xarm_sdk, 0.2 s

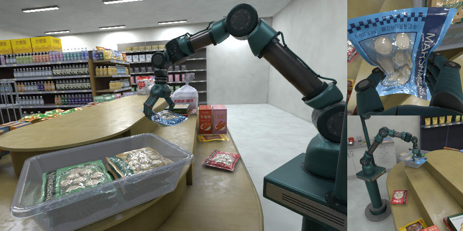R 611 312 354, 6 7 -100, 20 98 8, 85, tips 0 -54 144, 35 51 146, 12 49 147, -12 50 147, -35 52 147. Camera -166 800 534, 79 -58 -20, -60 -80 -4
arm.set_servo_cartesian([610.6, 311.9, 353.5, 175.2, 2.7, 168.2])
arm.set_gripper_position(574)
arm.move_thumb(0.0, -54.0, 144.2)
arm.move_index(34.5, 50.6, 146.5)
arm.move_middle(11.5, 49.0, 146.9)
arm.move_ring(-11.5, 49.7, 146.6)
arm.move_little(-34.5, 52.2, 146.8)

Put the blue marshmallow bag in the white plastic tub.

arm.set_servo_cartesian([588.1, 366.7, 361.6, 173.5, 3.4, 169.6])
arm.set_gripper_position(555)
arm.move_thumb(0.0, -51.2, 144.5)
arm.move_index(34.5, 48.3, 146.7)
arm.move_middle(11.5, 48.5, 146.9)
arm.move_ring(-11.5, 48.9, 146.5)
arm.move_little(-34.5, 50.6, 146.9)
